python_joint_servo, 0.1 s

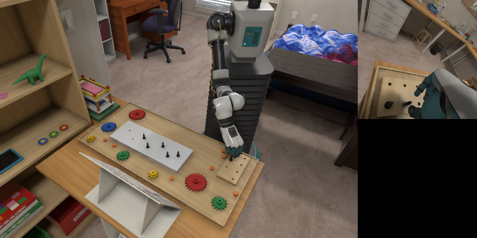R joints 34 -5 86 11 -83 -23, 599 -152 75, 0 0 -100, 89 45 0, 10, tips 15 29 125, 16 65 125, 6 43 74, -10 40 66, -21 39 59. Torso joints 330. Base. Camera 1316 -411 886, -76 2 -65, 2 100 1
arm.servo_j([0.596, -0.083, 1.497, 0.187, -1.455, -0.410])
arm.gripper.move(0.010)
arm.move_thumb(0.015, 0.029, 0.125)
arm.move_index(0.016, 0.065, 0.125)
arm.move_middle(0.006, 0.043, 0.074)
arm.move_ring(-0.010, 0.040, 0.066)
arm.move_little(-0.021, 0.039, 0.059)
torso.move(0.330)
base.move(0.000, 0.000, 0.000)

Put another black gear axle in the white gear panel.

arm.servo_j([0.590, -0.082, 1.490, 0.189, -1.442, -0.413])
arm.gripper.move(0.009)
arm.move_thumb(0.015, 0.032, 0.125)
arm.move_index(0.015, 0.063, 0.125)
arm.move_ring(-0.010, 0.041, 0.065)
